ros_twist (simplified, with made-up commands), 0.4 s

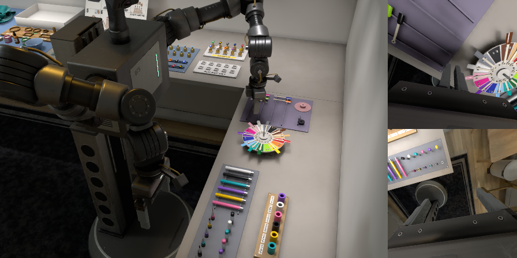R 369 -461 284, 0 0 -100, 0 -100 0, 110. L 461 286 73, 0 0 -100, 40 -92 0, 10. Base. Camera 691 -995 1023, -29 72 -63, 94 34 -3

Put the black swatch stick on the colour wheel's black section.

right_twist: {linear: {x: 0.000, y: 0.000, z: 0.000}, angular: {x: 0.00, y: 0.00, z: 0.00}}
right_gripper: {position: 0.110}
left_twist: {linear: {x: -0.040, y: 0.269, z: -0.056}, angular: {x: 0.00, y: -0.01, z: -0.64}}
left_gripper: {position: 0.010}
cmd_vel: {linear: {x: 0.000, y: 0.000}, angular: {z: 0.000}}
